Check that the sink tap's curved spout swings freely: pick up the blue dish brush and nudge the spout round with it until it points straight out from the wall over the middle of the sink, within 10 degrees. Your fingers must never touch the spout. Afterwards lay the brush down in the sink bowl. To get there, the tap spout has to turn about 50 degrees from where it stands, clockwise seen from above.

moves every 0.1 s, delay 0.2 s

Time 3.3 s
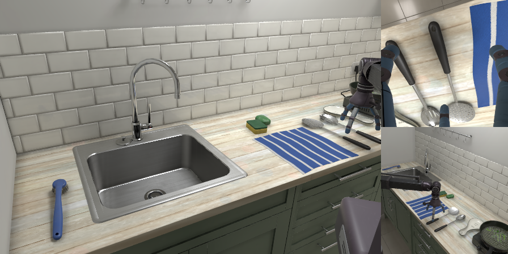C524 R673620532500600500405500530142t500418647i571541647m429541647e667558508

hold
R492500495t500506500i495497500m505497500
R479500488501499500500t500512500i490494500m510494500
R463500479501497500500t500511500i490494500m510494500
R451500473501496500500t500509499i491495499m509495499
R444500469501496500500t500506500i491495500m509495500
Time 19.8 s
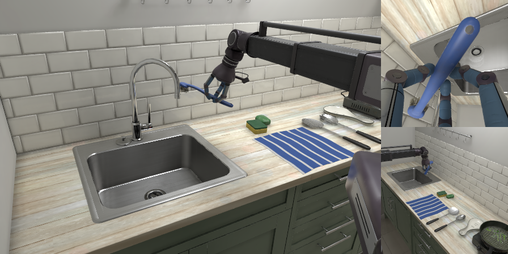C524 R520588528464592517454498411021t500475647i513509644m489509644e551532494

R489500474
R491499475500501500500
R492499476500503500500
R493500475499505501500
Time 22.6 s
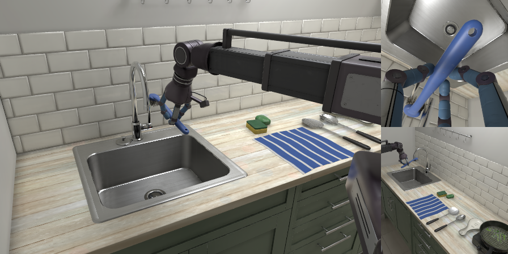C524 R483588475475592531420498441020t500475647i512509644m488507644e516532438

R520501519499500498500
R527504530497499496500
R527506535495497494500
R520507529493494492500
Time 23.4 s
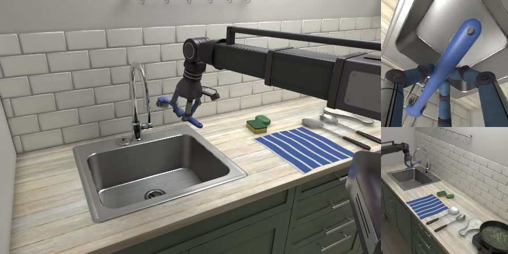C524 R494591488483597519425500434020t500475647i512509644m488508644e520532455

hold
hold
R500500500
hold
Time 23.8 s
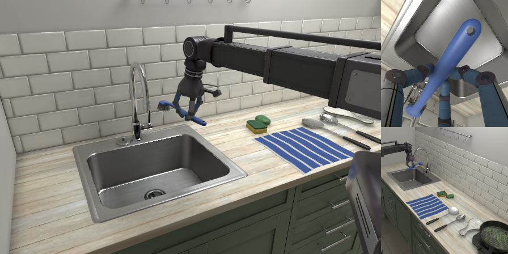C524 R496592489485598516427500432020t500475647i512509644m488508644e520532460

hold
R500501500
R500503500
R500507500e499508500
R500512500e499512500
R500517500e499517500
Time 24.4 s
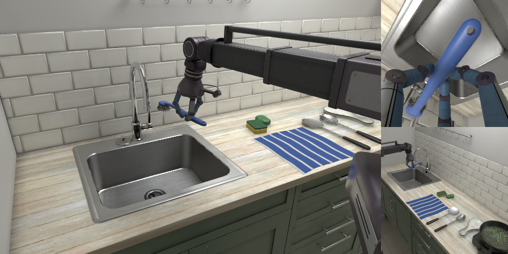C524 R496593490485598516427500432020t500475647i512509644m488508644e520533460

R500522500e499522500
R500526500e499525501
R500531500e499528501
R501535500e498529502
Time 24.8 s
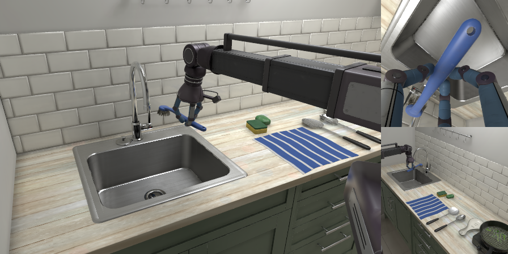C524 R495601490485598516427500432020t500475647i512509644m488508644e520539460

R501536500e498529502
R501536500e498529502
R500536500e498529501
R500535500e499529501
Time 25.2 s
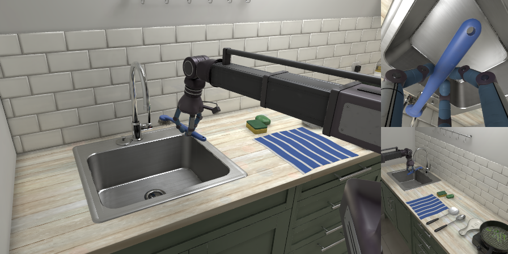C524 R496609490486598515427500432020t500475647i512509644m488508644e519549461

R500535500e499529500
R500535500e499529500
R500534500e499529500
R500535500e499529500
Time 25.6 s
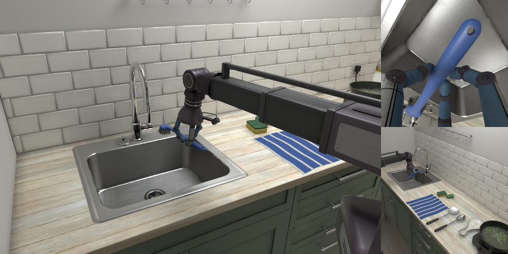C524 R496619490486598515427500432020t500475647i512509644m488508644e519559461

R500535500e499529500
R500535500e499529501
R501535500e499529501
R501535500e499529501
